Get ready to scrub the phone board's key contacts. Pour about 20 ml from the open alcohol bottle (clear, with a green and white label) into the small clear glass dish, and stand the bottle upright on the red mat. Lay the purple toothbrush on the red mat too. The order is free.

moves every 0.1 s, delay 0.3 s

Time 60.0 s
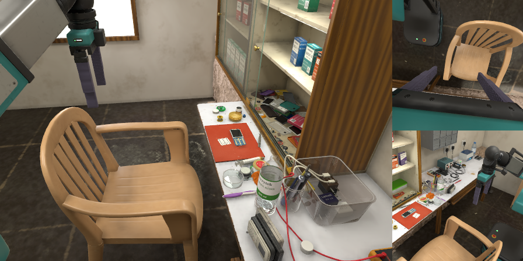C533 R433579419500600500486500599128e426519397

hold
R504500500500500498500
R510500501501499496496
R518499502501499493500
R524499503502499490491
R533497503502498486500
R544495503501496481493
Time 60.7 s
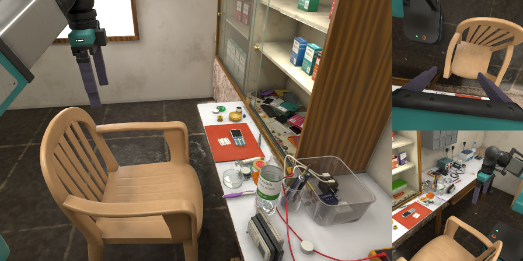C533 R437579419506600501485500599124e426519397

R556490502500494476500
R564484500498493471492
R568478497495491468500
R568472495492489467491
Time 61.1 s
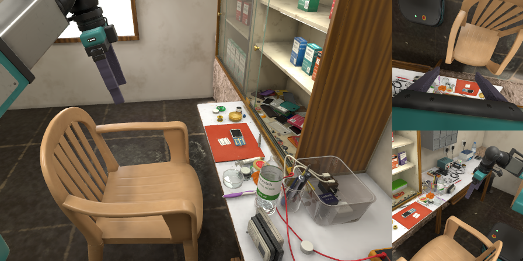C533 R455577420531595504480503598112e426521396

R564468493487488467500
R558466491484488467492
R551467492480489468500
R544468493477489470492
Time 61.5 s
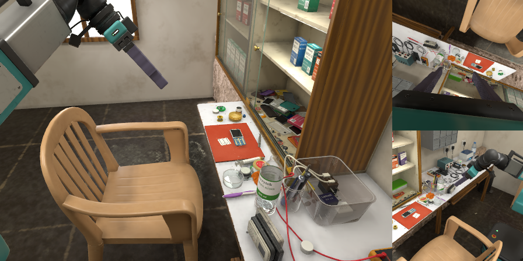C533 R483566418570572502471526592095e427525395

R536472496474490473500
R530477497472491475491
R525483500470491477500
R520490502469492479492
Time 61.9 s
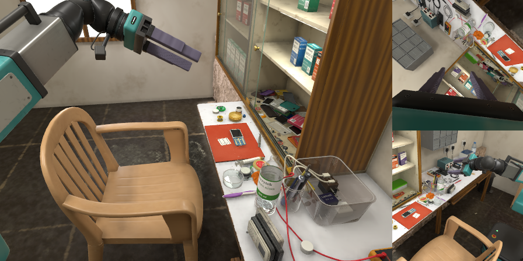C533 R502553415593537497477565573079e429535395

R516499504468494481500
R514507505466495483491
R513515506465496486500
R511523506465497488492
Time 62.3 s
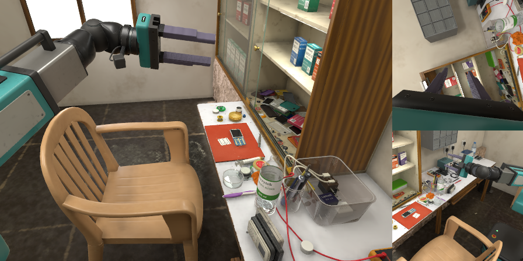C533 R511548416600505499495594533062e432550394

R510533505465498489500
R510542503464499491493
R510551500464499493500
R509558497464500495500
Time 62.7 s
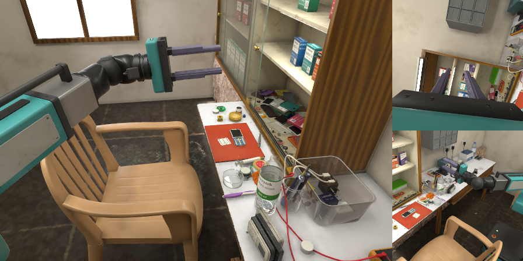C533 R516556418599489505512599488045e436563392

R509562493466501496500
R508564490468501498500
R507564486471501499500
R506562483474501500500
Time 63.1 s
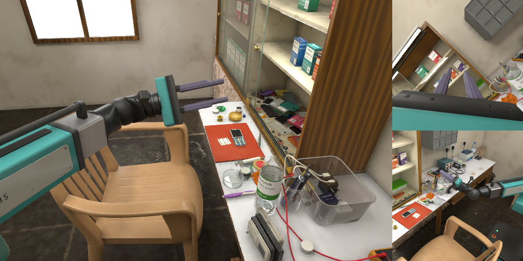C533 R520578418598483513521577440038e440585387

R505558481476502501500
R504554480479502502500
R502550480481502503500
R501546480483502503500
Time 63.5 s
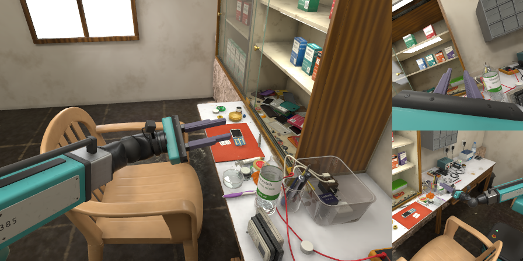C533 R523608410598488518521541411038e442609377

R500542480485502503500
R500539480487502502500
R500533482489502502500
R500527485490502502500
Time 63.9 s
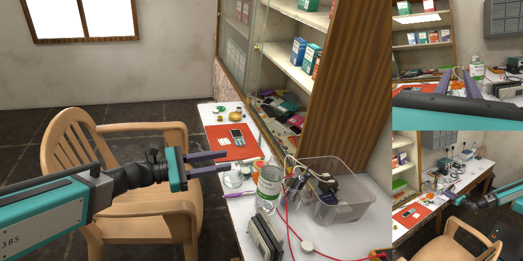C533 R523628402598496518518517403038e442621370

R499521487492501502500
R499517489494501502500
R500512493
hold
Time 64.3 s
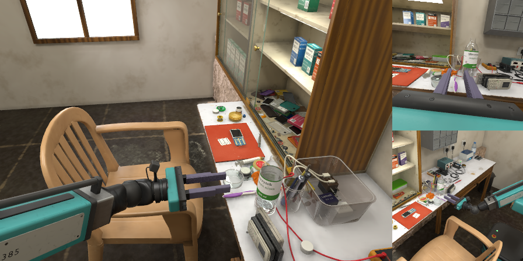C533 R523640395599500516516503401038e442629365

R500501500499500500500
hold
R500500500500500500497
R500500501500501501500
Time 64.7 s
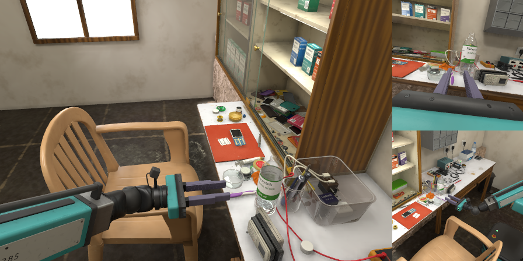C533 R523643393599502515515500401038e442630364

R499501504500502501493
R500504507500503500500
R503509508500503501500
R507514507500501502500
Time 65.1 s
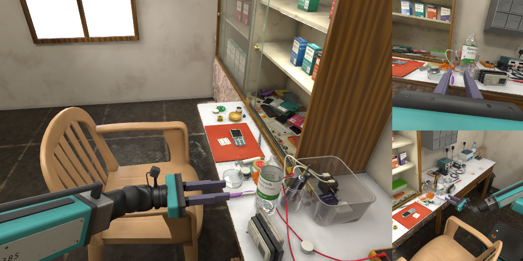C533 R523644394599502514514500401031e441630366

R509516505500497503500
R509514503500496503500
R506510502500497502500
R503506502
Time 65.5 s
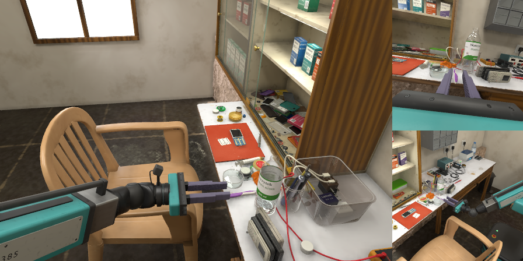C533 R525649397599505513513500401031e444634369

R501503500
hold
R500500500500500501469
hold
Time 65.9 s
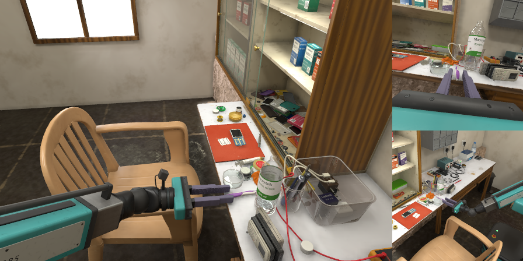C533 R527652397599506516516500401031e446635368

hold
hold
hold
hold
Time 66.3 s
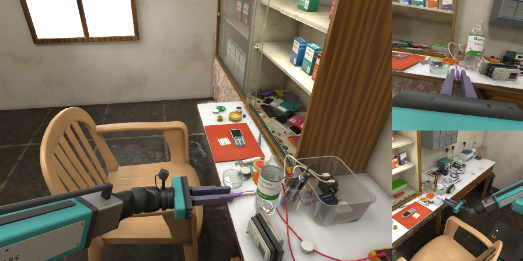C533 R527652397598507516516500401012e446635368

R500498501500501501500
R500496501502503503500
R501494501509504505500
R501493501517505506500
R501494500525506507500
R500494500532507507500
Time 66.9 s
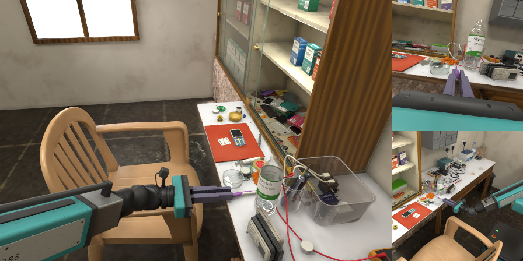C533 R527651398599510513513503401011e446632370

R501495499536507506500
R501496499537507505500
R501498499537507504500
R500498499538507503500
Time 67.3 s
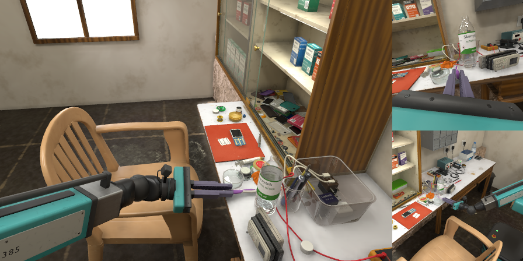C533 R527648398598515510502543410011e446627372

R500499499538507503500
R500501499538507502500
R499502500538507502500
R499502500538507502500
